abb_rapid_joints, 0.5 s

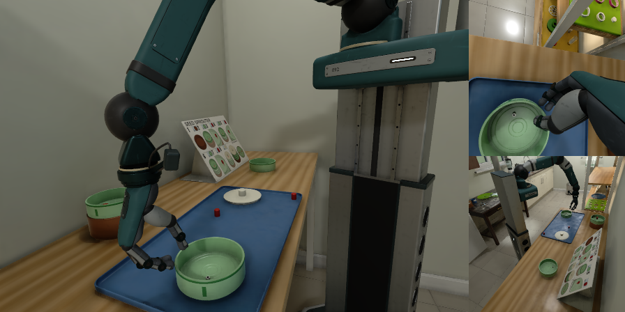R joints 13 73 76 31 -1, 567 -100 81, -59 12 -80, 78 -17 -60, 20, tips 15 30 124, 24 64 126, 6 64 125. Torso joints 876. Base. Camera 718 252 327, -64 -74 -22, -75 66 -5
MoveAbsJ [12.8,73.2,76.0,30.6,-0.9], vmax, fine, tool0;
g_MoveTo 19.5;
Set_thumb [15.1,29.6,124.3];
Set_index [23.6,64.1,125.7];
Set_middle [6.2,64.2,125.5];
Set_torso [875.6];
Set_base [0.0,0.0,0.0];

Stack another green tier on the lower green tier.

MoveAbsJ [12.8,78.3,71.8,29.6,-0.8], vmax, fine, tool0;
g_MoveTo 19.4;
Set_thumb [15.2,29.5,124.3];
Set_index [23.6,64.0,125.7];
Set_middle [6.1,63.9,125.7];
Set_base [0.1,0.0,0.0];
